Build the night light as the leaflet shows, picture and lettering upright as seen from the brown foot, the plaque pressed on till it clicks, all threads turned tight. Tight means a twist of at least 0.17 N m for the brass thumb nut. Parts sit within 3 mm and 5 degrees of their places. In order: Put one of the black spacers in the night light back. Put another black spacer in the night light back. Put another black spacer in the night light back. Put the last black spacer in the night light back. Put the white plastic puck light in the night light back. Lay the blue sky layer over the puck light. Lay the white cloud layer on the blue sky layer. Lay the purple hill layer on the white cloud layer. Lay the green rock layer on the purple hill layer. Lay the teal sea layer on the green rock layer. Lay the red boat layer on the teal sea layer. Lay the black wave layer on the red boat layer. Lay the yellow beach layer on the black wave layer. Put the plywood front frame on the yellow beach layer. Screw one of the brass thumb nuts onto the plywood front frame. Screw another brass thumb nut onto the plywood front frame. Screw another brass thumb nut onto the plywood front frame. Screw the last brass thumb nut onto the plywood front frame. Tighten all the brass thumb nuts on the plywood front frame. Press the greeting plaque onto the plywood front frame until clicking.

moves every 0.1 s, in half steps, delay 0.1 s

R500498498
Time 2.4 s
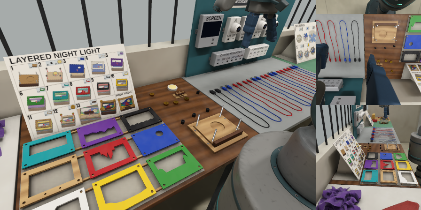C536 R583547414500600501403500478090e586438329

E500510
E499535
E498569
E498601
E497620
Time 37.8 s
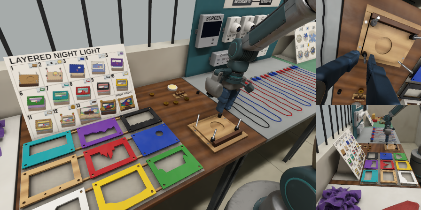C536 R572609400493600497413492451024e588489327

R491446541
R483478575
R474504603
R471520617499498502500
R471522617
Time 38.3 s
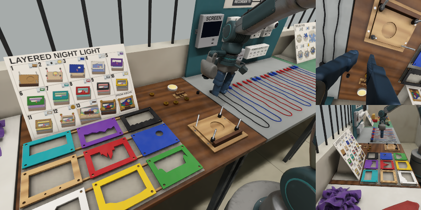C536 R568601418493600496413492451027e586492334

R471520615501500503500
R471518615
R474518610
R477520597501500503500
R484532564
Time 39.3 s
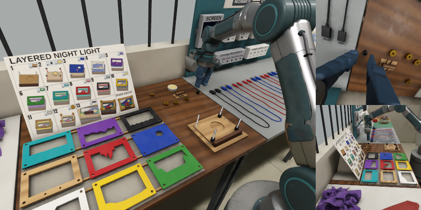C536 R559614455491599494414489451027e580517370

hold
hold
hold
R499516495
R497534494
R499542495
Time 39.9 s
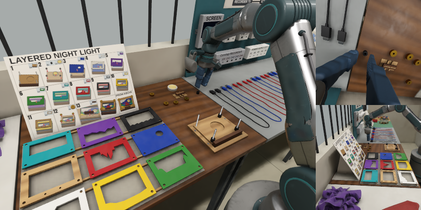C536 R559615454490599495414489451027e580517370

R501538498
R504530498
R503520499
R501508498
hold
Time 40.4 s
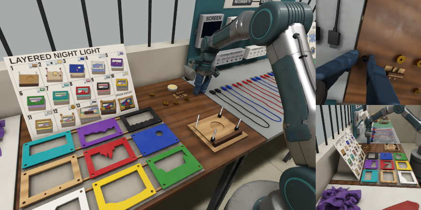C536 R559625454490599495414489451027e579520372

hold
R499500497500500500472
hold
hold
hold
hold
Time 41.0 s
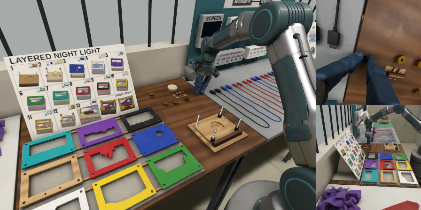C536 R559625454490599495414489451015e579520372

hold
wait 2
R499478497
R498456492
R492442466
R486444432501500498500
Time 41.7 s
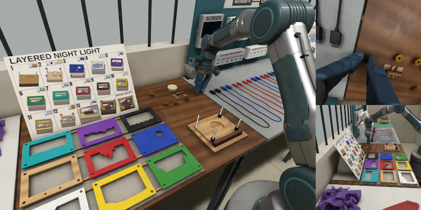C536 R559621454490599495414489451014e579518371

R481448404
R478454389
R475460382498500499500
R475460382
R475460382498500499500
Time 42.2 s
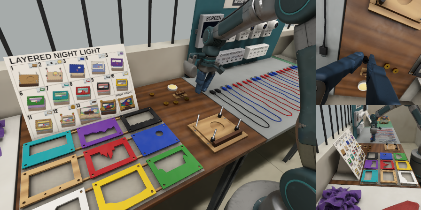C536 R554609430491600496413491451014e579501350

R476460381
R475460382498500499500
R477458383
R478460389498500499500
R479468399
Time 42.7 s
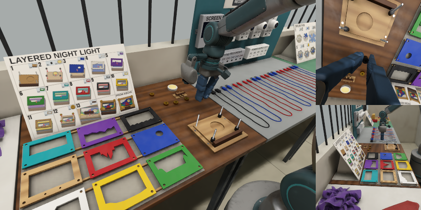C536 R547600402492600497413492451014e582488323

R485496429
R491522463
R498526487
R500512496
R502500497
